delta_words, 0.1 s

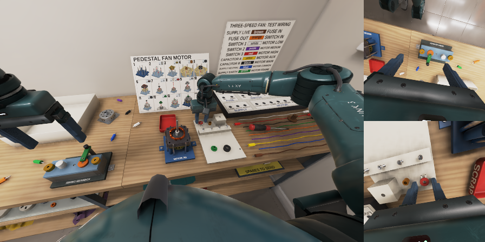R 99 438 442, 0 100 0, -99 1 -17, 35. L -308 242 177, 1 100 1, -99 1 -17, 102. Base. Head -10 45. Camera 473, 0 71 71, 100 0 0

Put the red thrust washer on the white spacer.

R down 10 away 1 close 4 B500500500 E500500
